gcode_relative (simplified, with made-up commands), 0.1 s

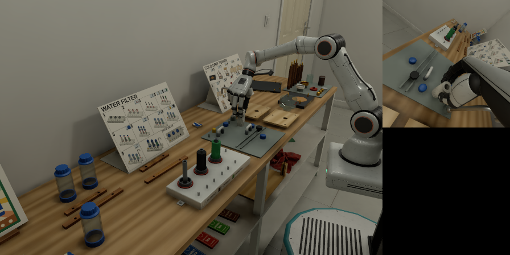R 636 -127 866, 0 0 -100, 24 97 0, 29, tips 22 40 176, 34 91 178, 9 91 178, -14 57 86, -30 57 78. Base. Camera 296 1364 1517, 35 -83 -44, -92 -39 0

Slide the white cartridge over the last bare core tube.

G91 G1 X0.0 Y0.0 Z3.9 A0.0 B0.0 C0.0 S14.0
M100 (ring) -0.9 0.1 -1.0
